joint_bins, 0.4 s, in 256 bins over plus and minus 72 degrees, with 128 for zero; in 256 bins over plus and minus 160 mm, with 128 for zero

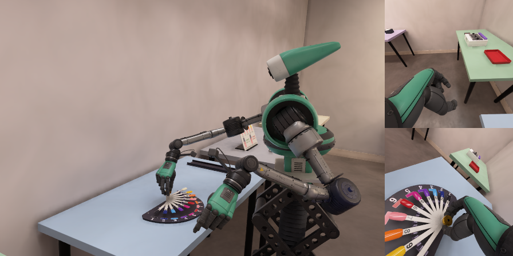R joints 67 12 -80 58 93 -53 -49, 534 56 74, -2 -1 -100, 13 99 -1, 20, tips 14 29 124, 24 64 126, 7 65 126, -10 40 60, -21 40 54. L joints -39 22 58 135 24 -74 84, 261 582 220, 54 1 -84, 5 -100 2, 21, tips 15 -22 124, 15 -72 125, 7 -44 74, -9 -40 66, -21 -39 60. Torso joints 292. Base. Camera 65 1428 677, 25 -95 -20, -96 -27 4

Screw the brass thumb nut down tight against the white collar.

125 138 122 158 62 136 237 14 128 128 128 128 128 128 128 128 128 128 129 127 128 129 127 128 128 128 128 128 128 128 57 128 128 128 128 128 128 128 128 128 128 128 128 128 128 128 128 128 128 128
